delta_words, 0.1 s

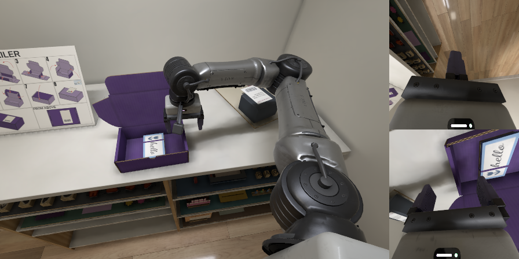R -33 403 384, 0 100 2, -99 1 -12, 88. L -308 379 -84, 0 100 0, -28 0 -96, 0. Base. Head -72 48. Camera 531, 0 74 67, 100 0 0

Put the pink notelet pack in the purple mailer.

R right 56 away 9 tipaway 2 cw 8 tipright 1 L right 0 tipaway 0 B500500500
